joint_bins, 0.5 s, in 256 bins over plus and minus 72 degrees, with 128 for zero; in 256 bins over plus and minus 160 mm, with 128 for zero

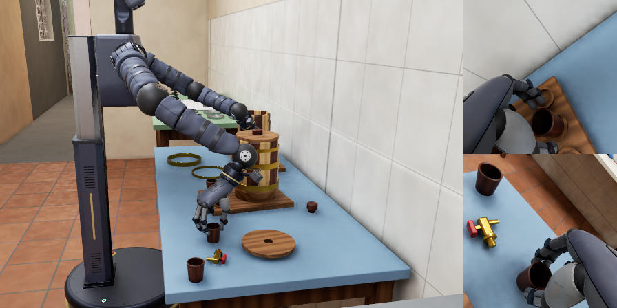R joints 33 73 -58 56 70 -93 148, 290 -697 41, 0 0 -100, -97 -26 0, 31, tips 15 22 124, 24 67 126, 6 68 125, -10 40 60, -21 40 54. L joints 60 -2 -84 63 25 -69 75, 606 -88 64, -1 -1 -100, -100 -2 1, 56, tips 15 -11 124, 24 -82 125, 6 -82 125, -10 -40 66, -21 -39 60. Torso joints 733. Base. Camera 117 -1744 559, 20 94 -27, 98 -20 2

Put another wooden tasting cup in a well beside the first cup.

128 134 129 136 130 124 130 43 128 130 128 128 127 127 128 127 128 127 129 127 127 130 126 138 132 128 140 137 118 129 149 128 128 128 128 128 128 128 128 128 128 128 128 128 128 128 127 128 128 128
